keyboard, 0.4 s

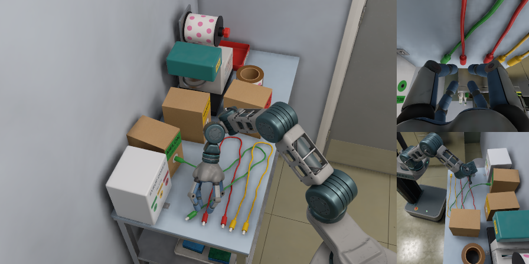R -42 1242 744, -15 75 -64, 57 -47 -68, 38, tips 0 -29 158, 29 0 157, 0 28 157, -29 0 157. Camera 2089, -4 75 66, 100 5 0

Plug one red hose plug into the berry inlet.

> a3 f28 s11 k5 j1
